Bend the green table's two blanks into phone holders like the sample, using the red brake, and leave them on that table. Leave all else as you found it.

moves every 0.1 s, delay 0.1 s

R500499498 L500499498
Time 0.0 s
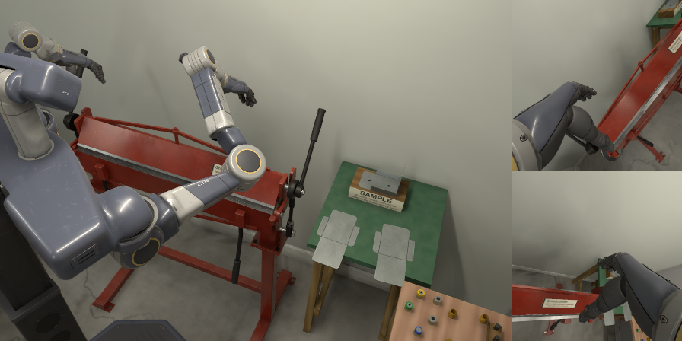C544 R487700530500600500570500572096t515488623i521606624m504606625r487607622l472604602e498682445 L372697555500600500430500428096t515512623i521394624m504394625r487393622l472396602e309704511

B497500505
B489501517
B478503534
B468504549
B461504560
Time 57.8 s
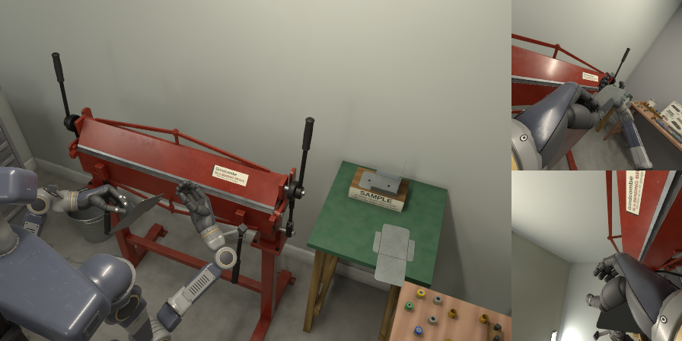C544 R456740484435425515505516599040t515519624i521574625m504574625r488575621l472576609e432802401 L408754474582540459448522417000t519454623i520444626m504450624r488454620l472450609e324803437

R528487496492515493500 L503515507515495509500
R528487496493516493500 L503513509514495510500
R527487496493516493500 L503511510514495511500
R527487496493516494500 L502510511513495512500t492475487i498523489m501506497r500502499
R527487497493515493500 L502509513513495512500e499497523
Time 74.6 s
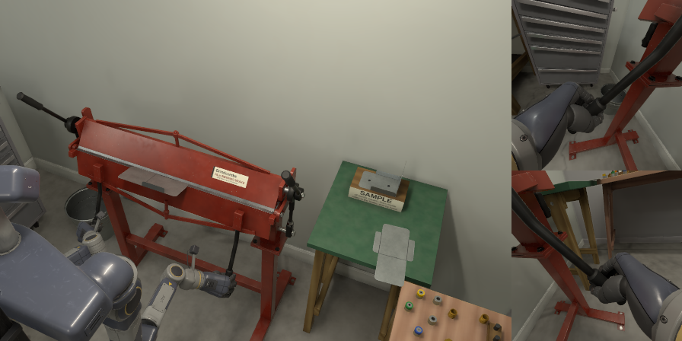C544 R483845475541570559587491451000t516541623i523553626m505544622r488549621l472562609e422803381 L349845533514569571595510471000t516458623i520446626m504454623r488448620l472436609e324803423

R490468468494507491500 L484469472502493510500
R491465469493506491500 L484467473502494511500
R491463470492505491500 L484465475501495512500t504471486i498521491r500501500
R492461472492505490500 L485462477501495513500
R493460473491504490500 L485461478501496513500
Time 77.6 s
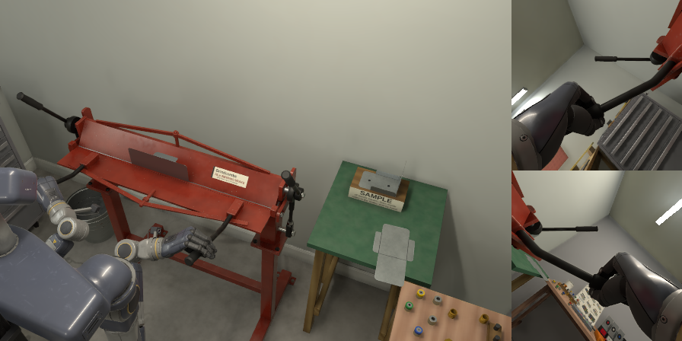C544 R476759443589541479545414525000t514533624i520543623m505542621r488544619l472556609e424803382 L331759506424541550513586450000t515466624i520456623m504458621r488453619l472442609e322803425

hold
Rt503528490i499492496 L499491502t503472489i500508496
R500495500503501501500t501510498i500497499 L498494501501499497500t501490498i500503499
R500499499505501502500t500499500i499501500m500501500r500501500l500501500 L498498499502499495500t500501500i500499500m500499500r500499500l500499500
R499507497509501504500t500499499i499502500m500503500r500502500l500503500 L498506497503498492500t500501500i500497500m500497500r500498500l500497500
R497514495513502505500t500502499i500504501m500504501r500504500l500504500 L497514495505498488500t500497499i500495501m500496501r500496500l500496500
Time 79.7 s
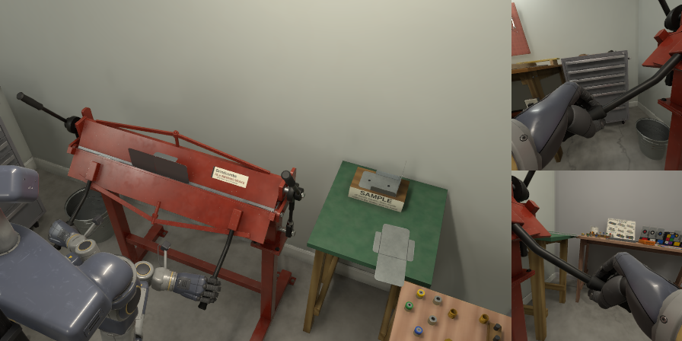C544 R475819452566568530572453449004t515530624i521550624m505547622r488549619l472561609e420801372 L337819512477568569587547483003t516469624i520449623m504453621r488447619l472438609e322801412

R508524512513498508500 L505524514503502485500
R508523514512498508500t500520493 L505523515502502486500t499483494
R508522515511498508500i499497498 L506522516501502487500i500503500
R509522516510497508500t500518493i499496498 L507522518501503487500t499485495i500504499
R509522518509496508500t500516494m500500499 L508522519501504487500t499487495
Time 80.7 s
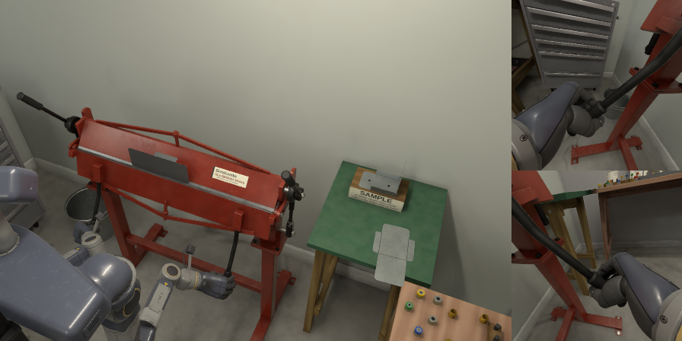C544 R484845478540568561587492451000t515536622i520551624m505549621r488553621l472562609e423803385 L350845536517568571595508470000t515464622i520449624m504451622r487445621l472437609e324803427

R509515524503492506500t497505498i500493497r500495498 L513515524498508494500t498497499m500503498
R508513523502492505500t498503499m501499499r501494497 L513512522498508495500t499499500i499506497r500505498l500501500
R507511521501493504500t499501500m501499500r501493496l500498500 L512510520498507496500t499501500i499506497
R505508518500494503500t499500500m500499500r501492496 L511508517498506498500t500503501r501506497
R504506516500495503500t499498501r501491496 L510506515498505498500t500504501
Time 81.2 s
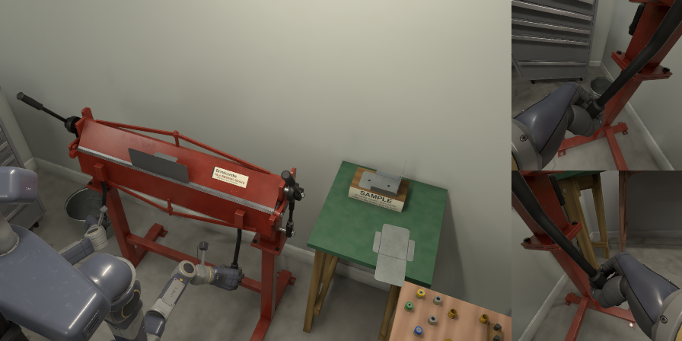C544 R489852491526569568593500463000t513536622i521547622m506548621r487553621l472562609e427803393 L356852548531568566591500458000t513465623i519453622m504454620r487445621l472437609e325803438

R503505513500496502500t500497501i499497499r502491496 L509503512498504499500t501504501i500503499m499500500r501506497
R502503511500497501500t501495501r502491496 L507502509499503499500t501502501i500501500m500499501l500502500
R500501507500498501500t501497501i500502501r502492496l500498499 L506501505499502499500t501500501m500498501
R499499504500499501500t501500501i500503501r501493496 L504500502499502500500i500499501
L503499501500501500500i501498501r501504498l501503499
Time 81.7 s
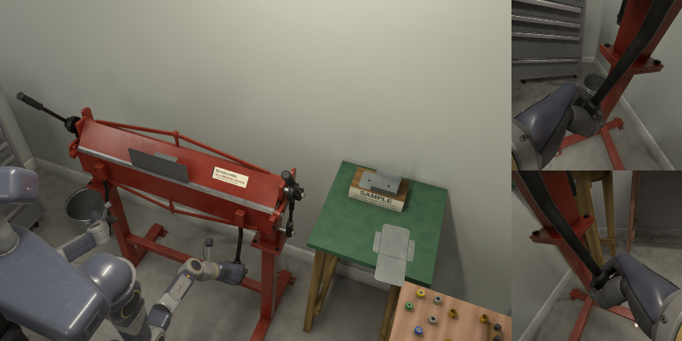C544 R491854497522569569595502468001t514531624i520547622m505547621r488548619l472561609e429803398 L359854553535570563588498453000t514468624i519454622m504453621r487448619l471436610e326803443

R498499501 Li500497501
R498499500i500501500r501496497 L501498499
Rr501497498 Lr500501499l501504499
Rt501498500i501505501m500505501r500501499l500501500 Lt500501500i500495501m500496501r500498500l501503499
R498498499t501490500i501519502m500515502r499515501l500507500 L501497498t501509500i501484502m500486502r499485501l501494500
R498497498t501487500m499520503r499523502l501514500 L500497497t501513500i501479502m500480503r499477502l501491500
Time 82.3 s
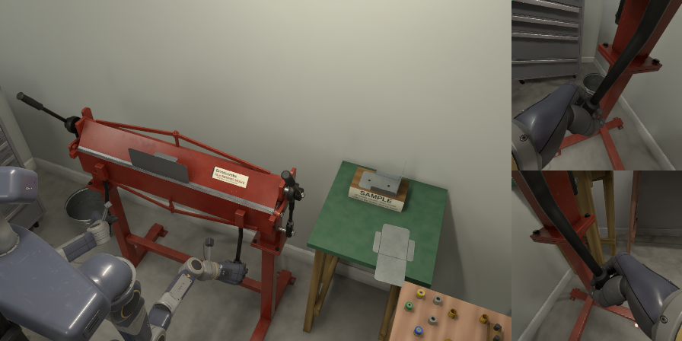C544 R490854497521569569595502468005t514531624i520552623m505550622r489549618l472563609e429803398 L360854553535569563588498453004t514468624i519448623m504450622r488448618l472436609e326803443

R498497497i500518501r499521502l501514500 L499497497i501482501r500481502l501491500
R499497497i500510501m499513502r500514502l501508500 L498497498i501490501m500487502r501489502l500491500
R499495496i500506501 L497494497l500495500
R498492493 L496491493i500498500
R496486487i500501500 L493486487i500499500
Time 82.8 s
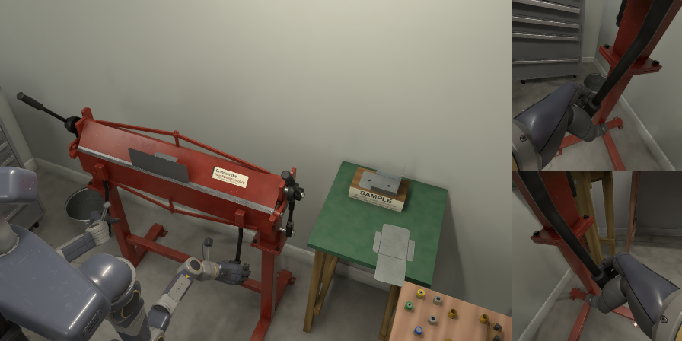C544 R490852495521569569595503468039t515519624i521573625m504573625r488575621l473577609e427803395 L359852552535569563588497453038t515480624i521427625m504427625r488425622l473423609e325803440

R494481481 L490480483m500499500
R495476479501500500500 L489475481500501501500
R496473479502501500500 L490471480500502502500
R499468481505502499500 L493465482500505503500
R503464483508503498500 L496459484500508505500
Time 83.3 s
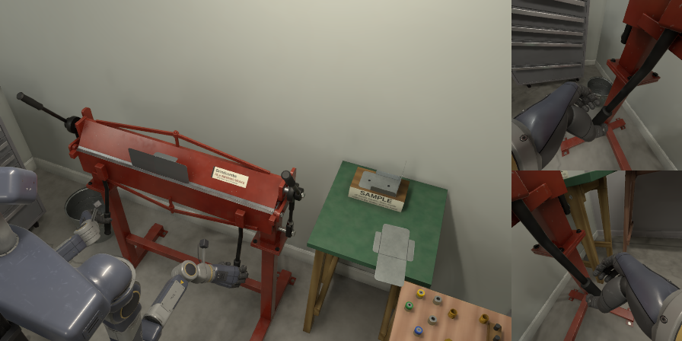C544 R487840485522568570594503467040t515519624i521574625m504574625r488575621l473577609e422803384 L354839542535570562587499451040t515481624i521426625m504426625r488425622l473423609e325803425

R507458485511505497500 L498453487501511508500
R510454487513506496500 L500449488501513510500
R512452488515506496500 L501447488500513510500
R512451489515506496500 L502446488500514510500
R511451489515507496500 L502446489500514510500
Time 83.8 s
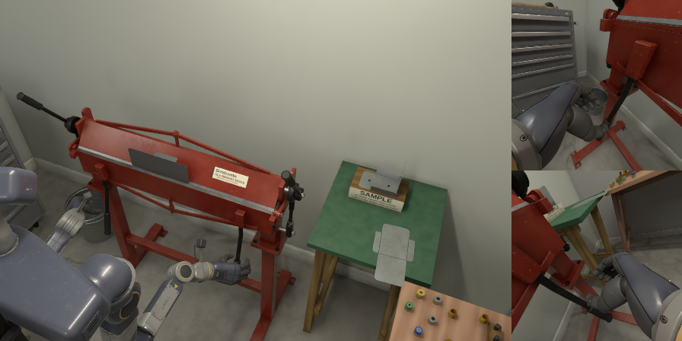C544 R493815478533548581591506459040t515519624i521574625m504574625r488575621l473577609e418803378 L354813534537576554573512433040t515481624i521426625m504426625r488425622l473423609e325803420

R512452489515507496500 L503447490500514510500
R513452489514505496500 L506449492500514508500
R513452490514504495500 L510451494499515507500
R514452490513503495500 L513453496499515505500e498499550
R515452491513502494500 L515455498498515504500
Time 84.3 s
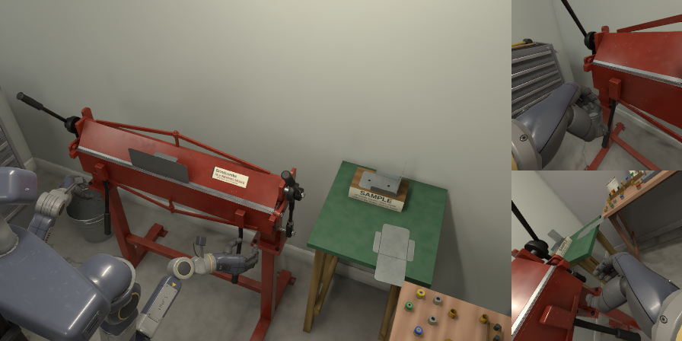C544 R500788473544523587587511453040t515519624i521574625m504574625r488575621l473577609e418803379 L357785530538582543550521416040t515481624i521426625m504426625r488425622l473423609e325803438

R515452491512501493500 L518457501497516502500
R516453491512500493500 L522457503497516500500
R518453491511499493500 L526460505497516499500
R519452491510498492500 L529461507496517498500
R520453492510497491500 L532463510495517496500
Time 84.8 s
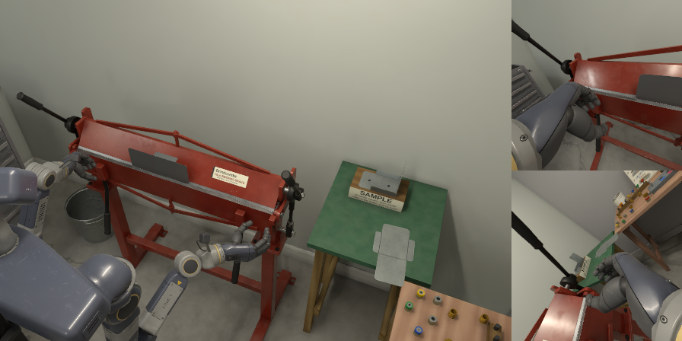C544 R509761468545498589589510455040t515519624i521574625m504574625r488575621l473577609e421804387 L370762531547585526522517404040t515481624i521426625m504426625r488425622l473423609e326792472

R520453492510496490500 L534464511494517495500
R521453492509495490500 L535465512494517495500
R521454493508495490500 L535466512494517495500
R520457496508496490500 L534473513495517495500
R518461501507496492500 L532484514496516496500e510477516
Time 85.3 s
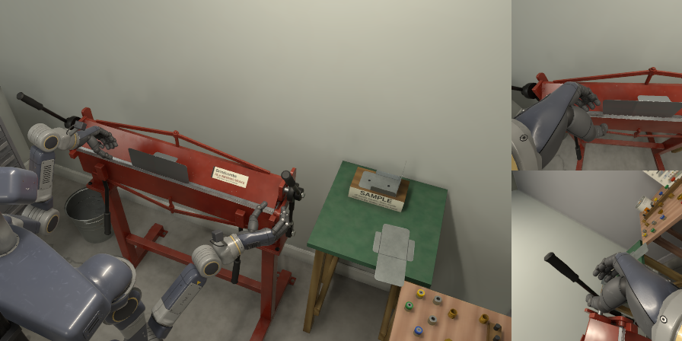C544 R520735465535475590593500464040t515519624i521574625m504574625r488575621l473577609e433803399 L389743537558582499491505401040t515481624i521426625m504426625r488425622l473423609e335773491

R516468509505497494500 L529500516497516497500
R513476516503498496500 L526514517498515498500
R509485518 L521523516499513500500
R505491515501500500500 L515526513500510501500
R501496508 L507518507500505500500
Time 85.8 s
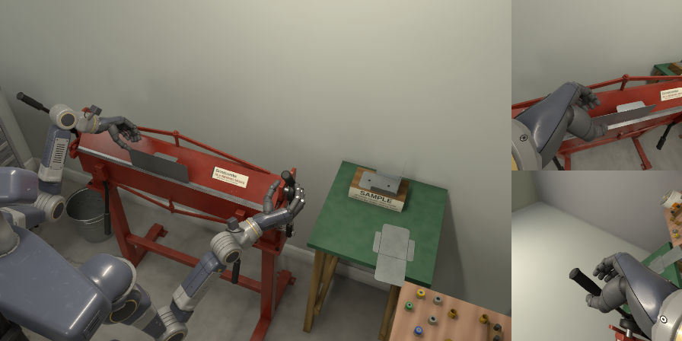C544 R528721472529467590594495468040t515519624i521574625m504574625r488575621l473577609e445799408 L404748545556580478463500407040t515481624i521426625m504426625r488425622l473423609e338770493

hold
hold
R500499498
R500499499
hold
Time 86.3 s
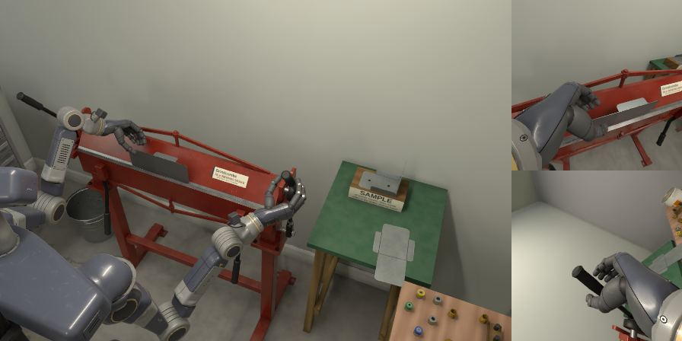C544 R528720473529466589594495467040t515519624i521574625m504574625r488575621l473577609e445798409 L405751546556580476461500408040t515481624i521426625m504426625r488425622l473423609e338771492

hold
L498499499
hold
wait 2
R500499501 L501502499t500495500i500505500m500505500r500505500l499505500
R500498502 L503504498
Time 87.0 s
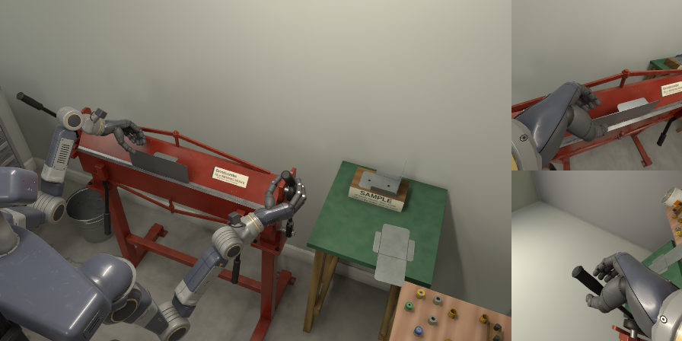C544 R528720474529466589594495467040t515519624i521574625m504574625r488575621l473577609e445798409 L405751546556580476461500408039t515481624i521426625m504426625r488425622l473423609e338771492

R501497504 L505507497t500495500i500505500m500505500r500505500l500505500
R503497506 L507511496t500496500i500505500m500505500r500505500l500505500
R504496509e507495506 L509513495500501500500t500496500i500505500m500505500r500505500l500505500
R504495511 L510514494t500496500i500505500m500505500r500505500l500505500
R504494512 L510513495t500496500i500505500m500505500r500505500l500505500
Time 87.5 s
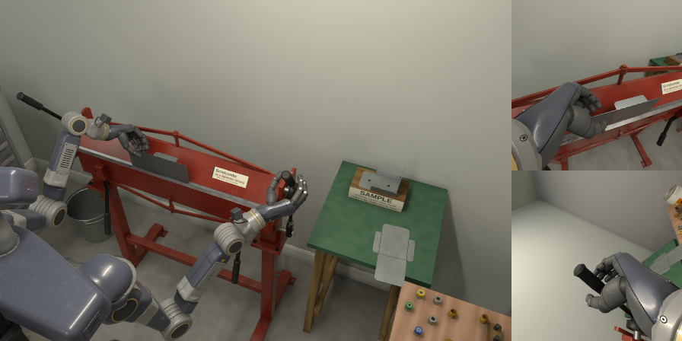C544 R530719478529466589594495467040t515519624i521574625m504574625r488575621l473577609e447796412 L409757544555580476460500408023t515473624i521435625m504435625r488434622l472432609e339774489

R503494512 L508512495t499496500i500505500m500505500r500505500l500505500
R504495512 L505508496499500501500t499496500i500505500m500505500r500505500l500505500
R504495511 L503505497t500496500i500505500m500505500r500505500l500505500
R503495509 L502502499500500500500t500495500i500506500m500505500r500505500l500505500
R502495507 Lt500495500i500506500m500505500r500505500l500505500
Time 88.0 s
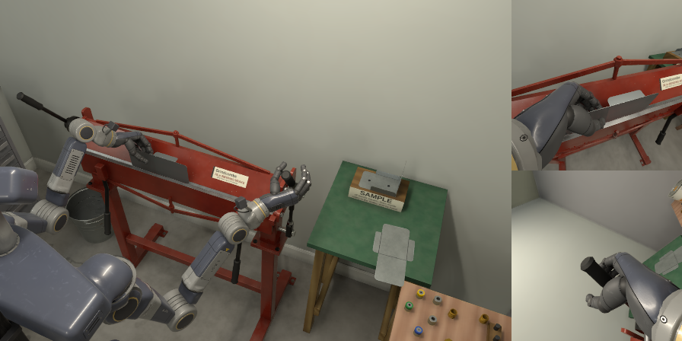C544 R532716485529466589594495467040t515519624i521574625m504574625r488575621l473577609e450793418 L412762542555580475460499408009t515467624i521443626m504443625r488442622l472440609e340776487

R501496505 L499499499t500495500i500506500m500506500r500505500l500505500
R501497504 Lt500495500r500505500l500504500
R502496505499500500500 Lt500495500i500502499m500501499
R503493508498500501500 Lt500498500i500504499m500502499r500501499l500503500
R506489515496500502500 Lt501488495i499510496m501505497r500503499l500505500
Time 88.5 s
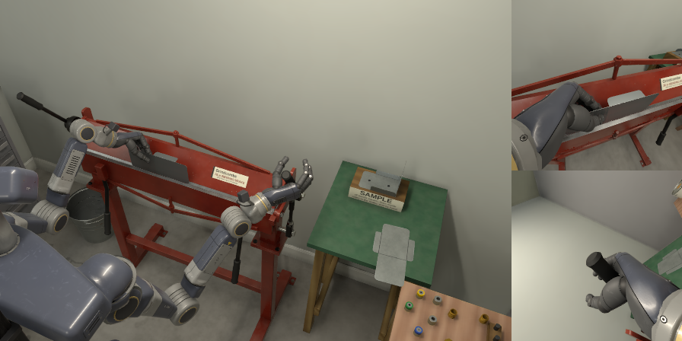C544 R534715488529467590594495467040t515519624i521574625m504574625r488575621l473577609e452791421 L413762543555580475460499408000t515461625i521447626m504447626r488448622l472447609e340776487

R509486524495500503500 Lt503477489i499516493m501509496r500504498
R510483533494499504500e520475523 Lt504470484i498521491m501511495r501505498l501503499
R515482542492498504500t500502501 Li497519492m500509496r501505498l501503499
R517485548490498504500 Li495519491r501503499
R518490550489498505500t501503501 Lm501507496r500502499l501501500
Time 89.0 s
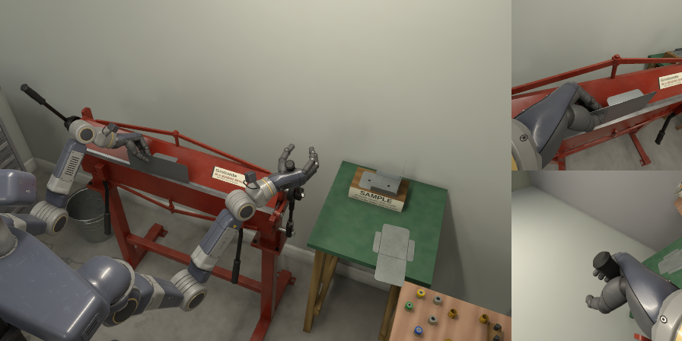C544 R540709499532476591594498466043t514517624i521574625m504574625r488575621l473577609e459780431 L412761541555580476460499408000t515460624i521450626m503450625r488450621l472451609e340777487

R518495551490497506500t501504500 L499501500t504469484
R518500551491497506500t502505500 L498501497
R518505551492497505500t502506500 L497501493
R518508551494497505500 L496501490
R516511546497498504500t501505500 L496500489
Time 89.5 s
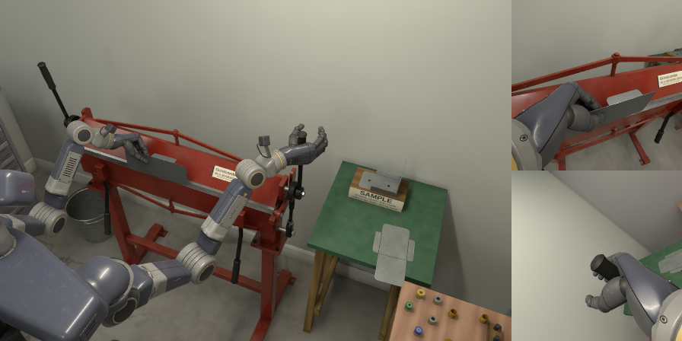C544 R547707517534496594594500466040t515519625i521574625m504574625r488575621l472577609e465763442 L410761538555580476460500408000t515459624i522449626m505450625r488450621l473452609e339778486

R513513540500498503500 L495500488
R510514533502498502500 L495499486501500499500
R506514525503498501500t500501500 L494497485503501498500
R502513514 L493493482506501496500
R497512502506500500500e497515494 L492489480509501493500
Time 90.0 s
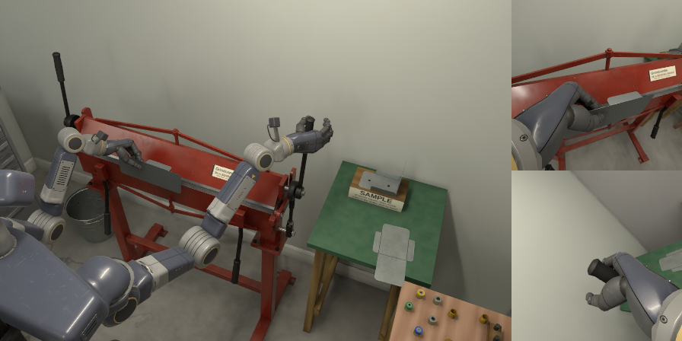C544 R551708526532505595595501468038t516522625i521574625m504574625r488575621l472577609e467756445 L407759529557580479460504409000t515459624i522449626m505450625r488451621l473452609e337784481

R491510484507500499500t500499499 L492486478512502491500
R484504466508500498500 L491483475514503490500
R480497450507501497500t499498500 L489480472515502490500
R478495445506500497500 L489477470515502490500
R477499451504497497500 L491478473515502489500
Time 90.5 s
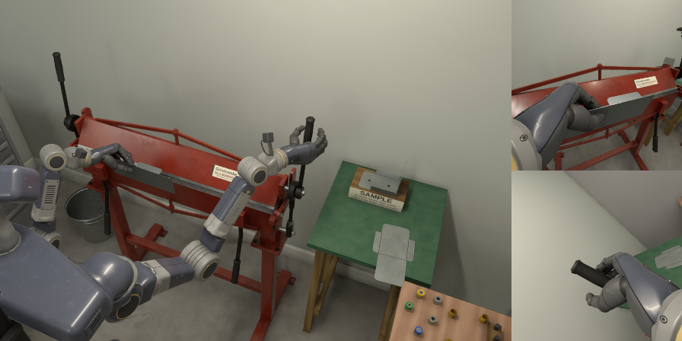C544 R544711512531497595595502469039t515520624i521574625m504574625r488575621l473577609e463773436 L402750517569572496461534414000t515459624i522449626m505450625r488451621l473452609e333793469

R475505461503494497500 L493478477515502489500
R471509473502490496500e494527470 L494478478514503490500
R467512481502486495500e495526467 L494477480514503490500t505470484i497521490m500506497l499501499
R465514486502483495500 L495481484511502492500
R463515490502481495500 L496487489508501494500
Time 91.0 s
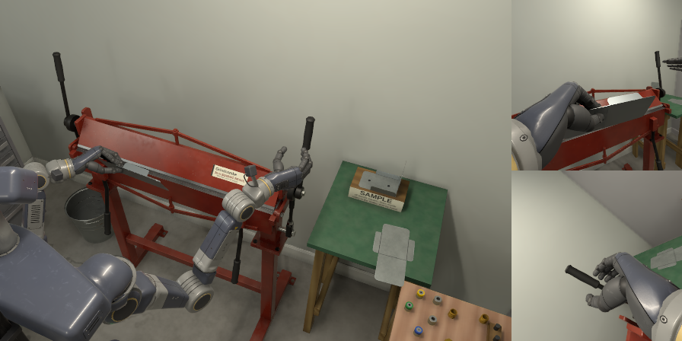C544 R529715495515491599599497485040t515520624i521574625m504574625r488575621l473577609e460787420 L400738505581557511466562429000t515459624i521449626m505450625r488451621l473452609e331798459

R463515492502481494500 L498492494
R463516492501481494500
R463516492501481495500 L499499499500500499500
R463515492502481495500
R463515492502481494500
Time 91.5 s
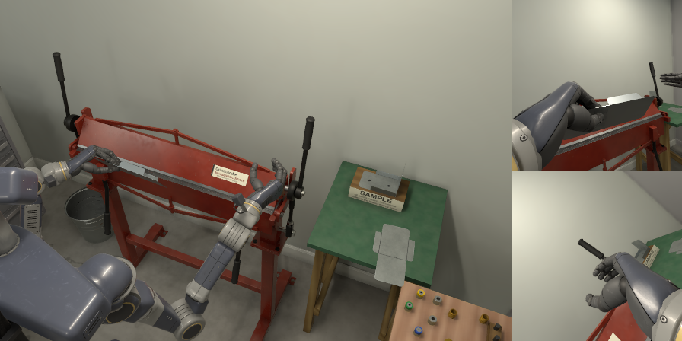C544 R508724491479489597597487519040t515520624i521574625m504574625r488575621l473577609e453796405 L399735504584553513468567433000t515459624i521449626m504450625r488451621l472452609e331799458

R463515492502481494500 Ll501501500
R464515492502481494500
R463515493501481494500
R462514494502481495500 Lm500505498r500501500
R462512495502481495500
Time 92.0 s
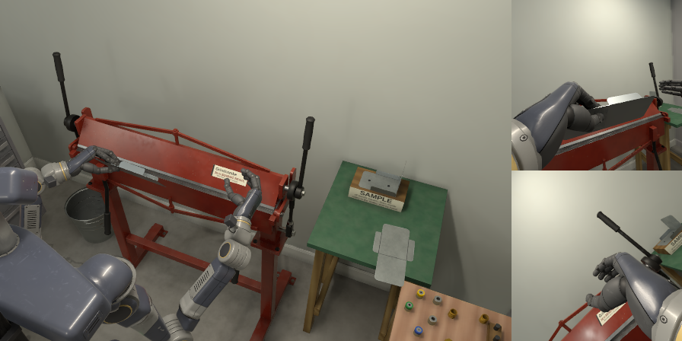C544 R487732486446490584583477550040t515520624i521574625m504574625r488575621l473577609e446800399 L399735504584553513468567433000t515459624i521449626m504450625r488451621l472452609e331799458

R460511497502481494500
R458509499503481494500
R457506500504482494500
R455504502504482494500
R453502504504482494500
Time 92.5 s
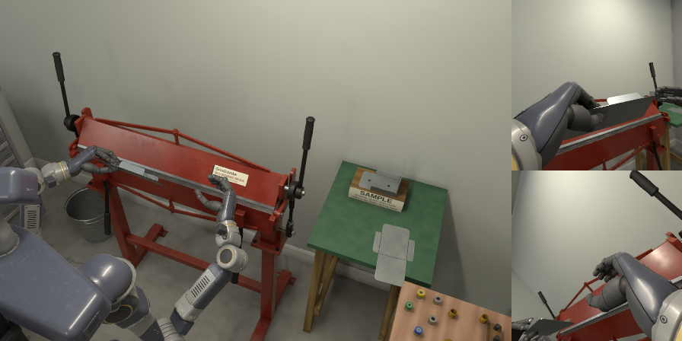C544 R464737485420493560558465573040t515520624i521574625m504574625r488575621l473577609e442801398 L399735504584553513468567433000t515459624i521449626m504450625r487451621l472452609e331799458

R454501505504484494500
R463500504503487496500
R475499503502491497500
R488499501
R496499500
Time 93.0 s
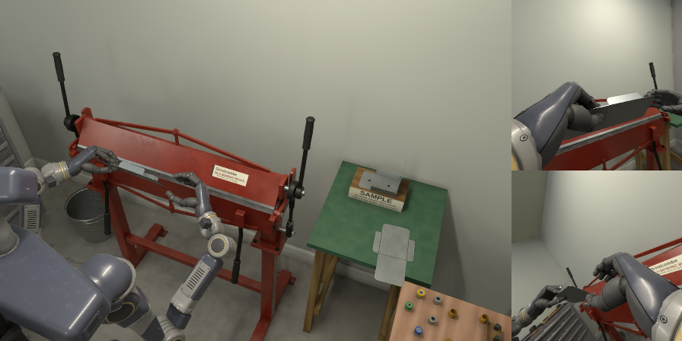C544 R444738487408497539536457583040t515520624i521574625m504574625r488575621l473577609e442801400 L399735504584553513468567433000t515459624i521449626m504450625r487451621l472452609e331799458

R499499499500500500500
hold
R499499499t500504500i500496500m500496500r500497500l500496500
R493499499503501498500t500505500m500495500r500496500l500495500
R485498499506503496500t500505500i500496500m500495500r500496500l500495500
R478498502506503496500t500504500i500496500m500495500r500496500l500495500
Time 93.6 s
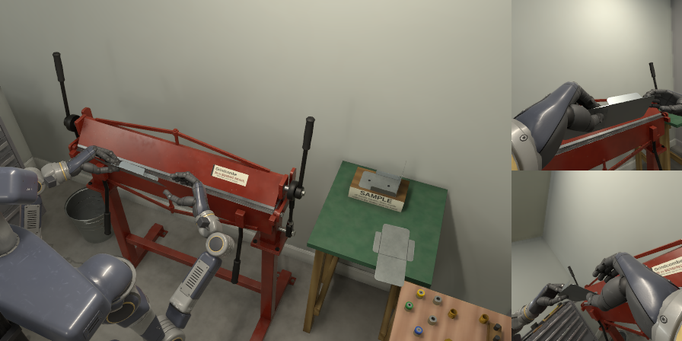C544 R442738487408498539536454581032t515524624i521571625m504570625r488572621l473573609e440802399 L399735504584553513468567433000t515459624i521449626m504450625r487451621l472452609e331799458

R475498505505503497500t500504500i500496500m500495500r500496500l500495500
R474499508t500504500i500496500m500495500r500496500l500495500
R475499510t500504500i500496500m500495500r500496500l500495500
R476499510t500504500i500495500m500495500r500496500l500495500
R478499509t500504500i500495500m500495500r500496500l500495500
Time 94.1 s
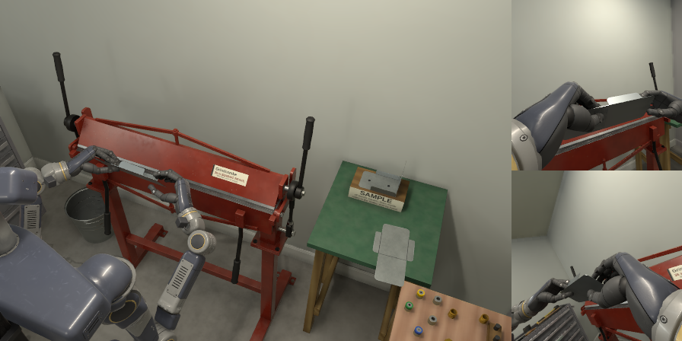C544 R428737491409499542537448577019t515530624i521564625m504562625r488565621l473565609e435802398 L399735504584553513468567433000t515459624i521449626m504450625r487451621l472452609e331799458

R483499507t500504500i500495500m500495500r500496500l500495500
R489499504t500504500i500495500m500495500r500496500l500495500 Lt504471485l502501499
R495500501t500505500i500495500m500495500r500496500l500495500
Rt500505500i500495500m500495500r500496500l500495500
Rt500505500i500495500m500495500r500496500l500495500
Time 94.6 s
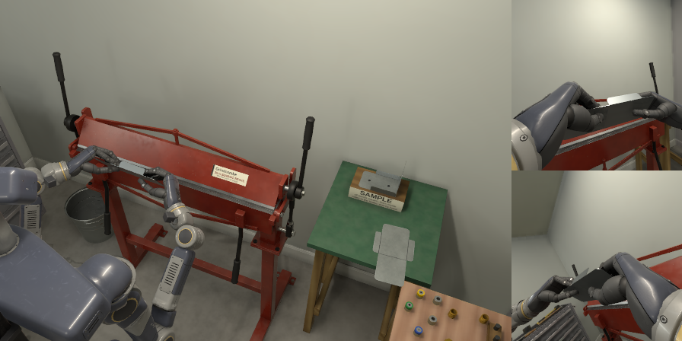C544 R422737494409499542537448577004t515536625i521556625m504554626r488559621l472557609e435803398 L399735504584553513468567433000t515459624i521449626m504450625r487451621l473452609e331799458

Rt500505500i500495500r500496500 Ll500501500
Rt500505500m500499500r500496500
Rt501511496i500494498m500496498r500491500l500496500
R499499499t502523489i499489494m500493495
Rt504531483i498484491m501490494r501493498
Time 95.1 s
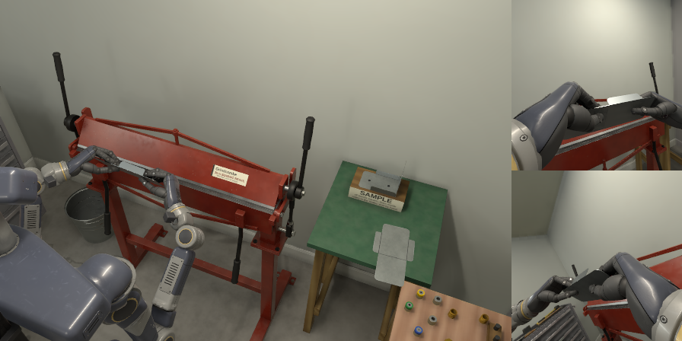C544 R422737494409499542537448577000t516540625i521552626m504552626r487551622l472551609e435803398 L399735504584553513468567433000t515459624i521449626m504450625r487451621l473452609e331799458

Ri498485492m501491495
Ri497484493m500491496l501498499
Rr500496498
hold
Lt503477490i499517493m500503499r500502499
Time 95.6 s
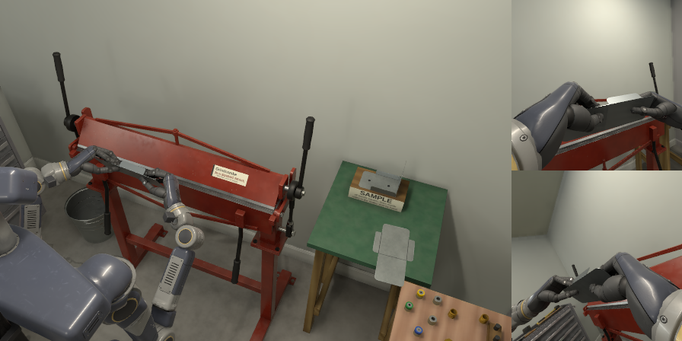C544 R422737494409499542537448577000t515541624i517551625m503551625r487550622l472548609e435803398 L399735504584553513468567433000t515459624i521448626m504450625r488451621l473452609e331799458

R500499499502500499500 L499498499502500499500t501492497i500506498m500501499r500501500
R500497499505500498500 L499497499504500498500t500501500i501499500m500499500r500499500l500499500
R499495499509500497500t503529485i503483492m502491495r501496498l499500500 L498495498508499497500t500502500i501497501m500497500r500497500l500497500
R498493499514500496500l501500500 L496493497510499495500t500501499i500496500m500496500r500495500l499496500
R497491499516500495500 L494492498510501493500t500501499i500496500m500495500r500495500l499495500
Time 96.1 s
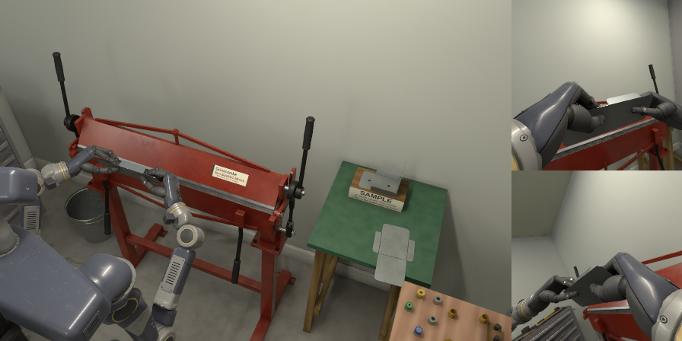C544 R422736494409497542535439571000t516542623i518552625m503550625r488547621l472548609e435802399 L399734503585549518471573438001t515464625i520447626m504448625r488450621l473451609e330800453

R497490499517500495500i501482491m501493496r501500500l501500500 L492493501509504492500t500509499i500487499m500488500r500490500l499485501
R498490499517500496500t501528486m501494497r500499500e507497508 L491494503507507490500t500511500i500486500l500489501
R499490499516500496500 L490494504506509489500t499510500i500491498r500491501l500492500
R499490499515499495500 L490494504505510489500i501498499l500495500
R497491499514499495500t497526486i498479490m500496498r500499500 L491494503505511489500t500499500l500496500
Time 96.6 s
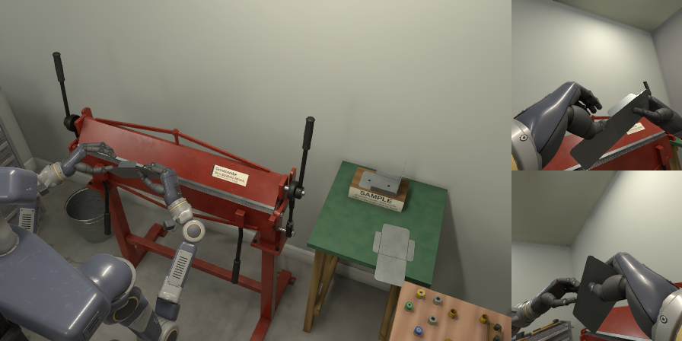C544 R421731494409493541528417548000t519543623i522554626m504548624r488545620l473548609e439801404 L395729505594531514479585452025t515475624i520435626m504436625r487437621l472437609e328802447

R498490500513499495500 L492494503506511489500t500496500
R498490500512499495500 L494494503506511489500t500495500r500499500
R498491499512499495500t496525487r500499500 L496493502506512490500
R499491499512500495500 L498493501506513492500
R499490500512500495500 L499493501507513492500
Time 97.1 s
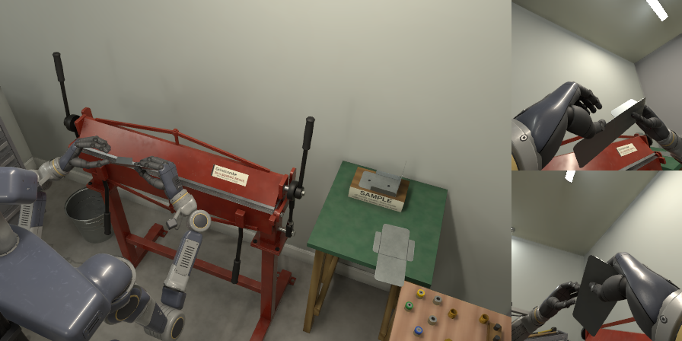C544 R420726494408493537518406528000t518544623i519554626m504548624r488544620l473548609e442798412 L392726506599512495487593465021t515471624i521435625m504436625r487435622l472433609e328801452

R498490500513499495500t496525487i500478489m501496498r500499500 L499492501507512492500
R498490499513499495500 L499492502507512493500
R498490499512499495500 L499492502507513494500
R498491500512499495500t495525487 L499492502508513495500e502489525
R499492500511500495500 L500493502508512495500e502488524
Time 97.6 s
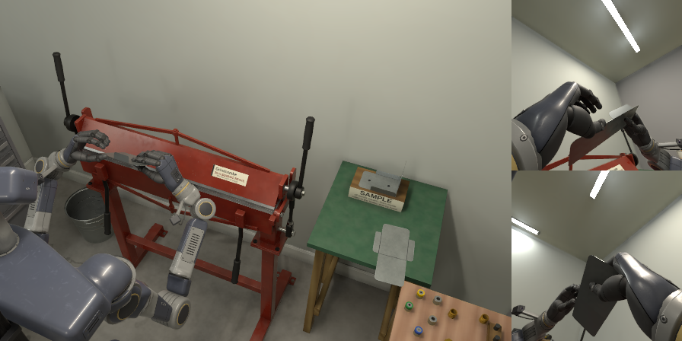C544 R419721495406494535508400505000t518544623i520554626m505548624r488543620l473548609e446794420 L391721507596501472493598481020t515471624i521435625m504436625r487435622l472433609e330796463

R499492499510500496500 L500494502506510496500
R499493499508500497500t494525487m500497498 L500494501505508498500
R499495499505500498500 L499495500504505499500
R499497499503499499500 L499497499502503499500
Rt493525487m500496499l501500500
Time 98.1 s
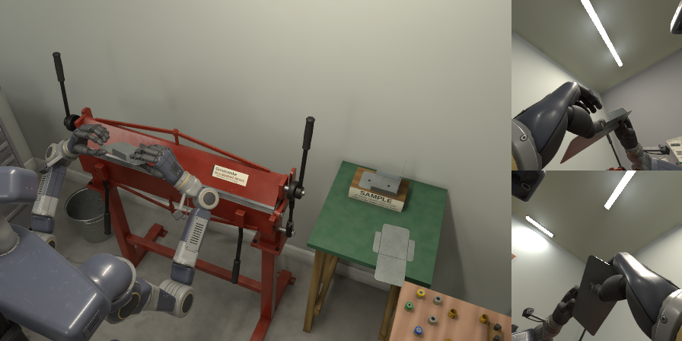C544 R419718495406495534502400491000t518543623i520554626m504548624r488543620l473548609e447791425 L391719508591500458496600492020t515471624i521435625m504436625r487435622l472433609e331792471

R500499499501500500500
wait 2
Rt492525487
hold
L501499498
hold
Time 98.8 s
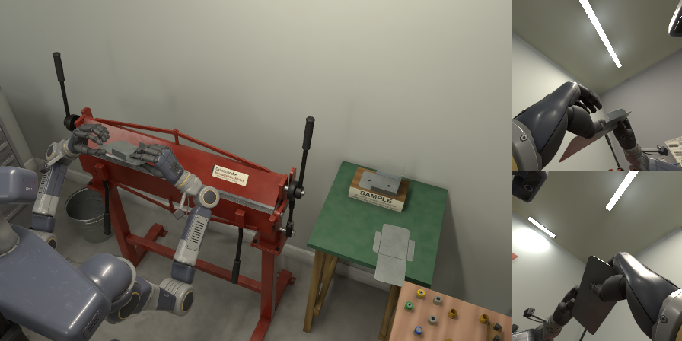C544 R419718495406495533502400490000t518543623i520554626m504548625r488543620l474549609e447791425 L391719508590500457496600492020t515471624i521435625m504436625r487435622l472433609e331792471

hold
hold
L500501500499501499500t500497500i500504500m500504500r500504500l500505500
Rt491525487m500497498l499499500 L502502501498503499500t500496500i500505500r500505500
L504503503496506498500i500505500m500505500r500505500l500506500
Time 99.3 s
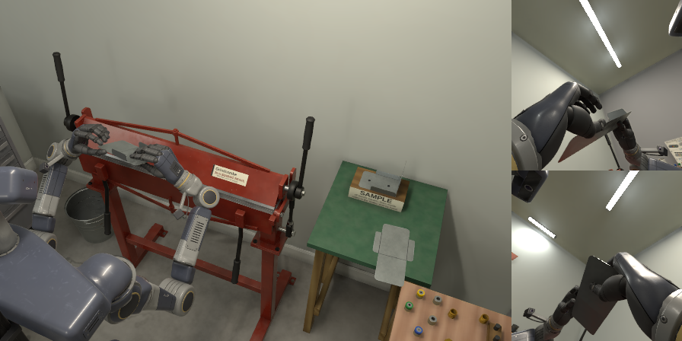C544 R419718495406495533502400490000t517543623i520554626m504548625r488543620l474549609e447791425 L391719508590498456497600491016t515469624i521438625m504438625r487437622l472436609e332792471

L505505505495508497500t500497500i500505500m500505500r500505500l500506500
L506507506494508497500t499497500i500505500m500505500r500505500l500506500
Rt491525487l501498499 L507507506493509497500t499497501i500505500m500505500r500505500l500506500
L506507506493509497500t499497501i500506500m500505500r500505500
L506507506493509497500t499496500i500505500m500505500r500505500l500503500
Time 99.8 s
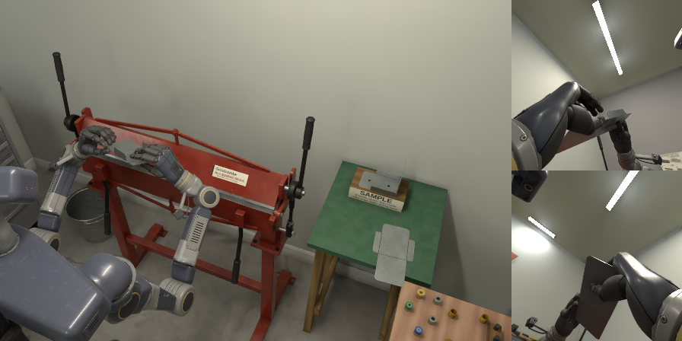C544 R419718495406495533501400490000t516542624i520554626m504548625r488543620l474548609e447791425 L394722511582488444500598480003t516464625i521445626m504445625r487445622l472445610e335791472

L506507506492509497500t500497499i499502499m500501500r500506500l500504500
L507506506493509497500t501487495i499507497m500503498r500506500l500505500
Ri499477489l499500500 L507506505493509497500t502476490i499513494m501505497
L506506505494508497500t503470485i499517492m501507496r501505497
L504505503496506498500r502507496
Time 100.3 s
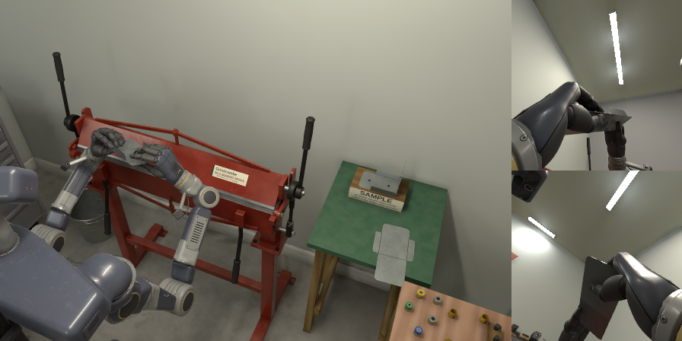C544 R419718495406495533502400490000t515542624i520554626m504548624r488543620l473547608e447791425 L397725514570475433501594466000t516460624i522449625m504449624r487451623l472451610e340789474

L502502502497504499500t503472486m500507496
R499498498499500499500t492526486m501498499 L500500500500501501500i501517492
R500498498496500497500 L498498498504500503500r501506497
R500498498491501495500 L497496497507499506500t502472486
R500497498487503492500e516497494 L496494497510498509500
